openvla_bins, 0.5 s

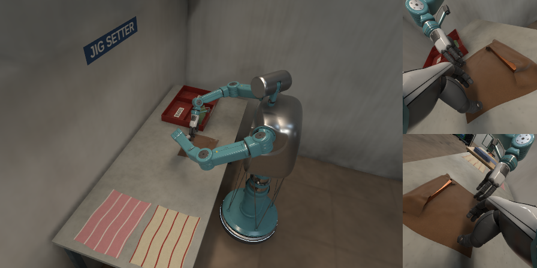R -44 -6 1886, 5 77 63, -40 60 -70, 49, tips 15 15 124, 22 79 125, 4 79 125. L -93 94 1767, 6 77 63, -20 63 -75, 49, tips 15 -15 124, 21 -79 126, 4 -79 125. Base. Camera 1292, 6 -75 -66

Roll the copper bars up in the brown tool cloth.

104 131 142 134 116 144 131 128 128 128 128 128 128 128 128 128 102 130 143 134 115 144 132 128 128 128 128 128 128 128 128 128 128 128 128
